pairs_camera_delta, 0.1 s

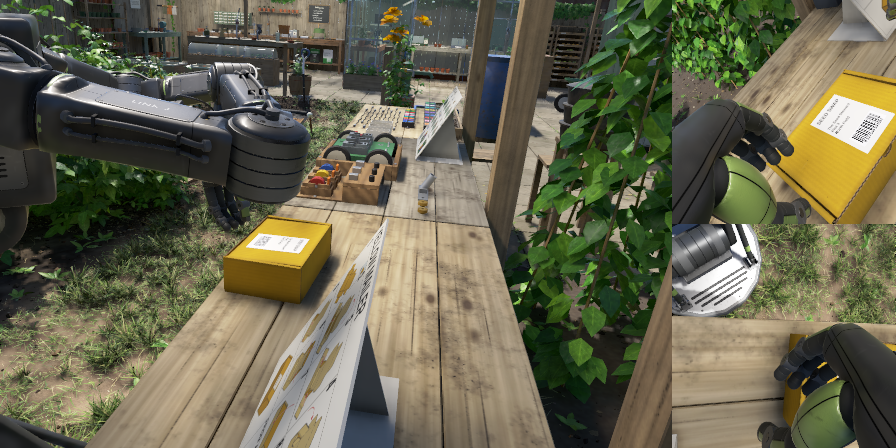R -171 -9 875, 37 93 -4, -62 28 73, 40, tips 15 19 124, 21 74 126, 4 74 125, -12 75 122, -27 77 109. L -146 -127 1158, -3 98 17, -75 -14 65, 40, tips 15 -19 125, 21 -75 125, 4 -74 125, -13 -75 121, -27 -77 109. Base. Camera 514, 5 -93 -37

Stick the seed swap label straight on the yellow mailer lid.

done
